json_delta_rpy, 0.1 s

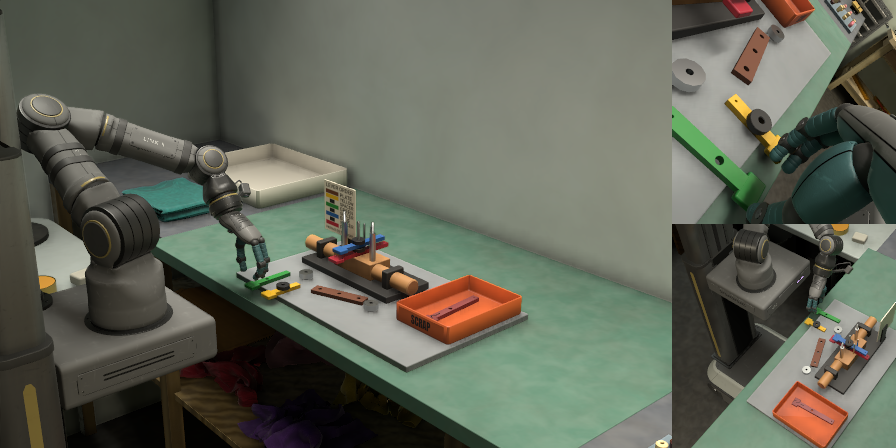R 323 17 50, 0 0 -100, 5 -100 0, 36, tips 13 15 104, 20 63 105, 5 63 105. Base. Camera -522 -1301 711, 59 73 -34, 78 -63 -1

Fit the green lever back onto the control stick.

{"arm": {"position": {"x": 0.9, "y": -0.4, "z": -7.3}, "grip": 0.45}}
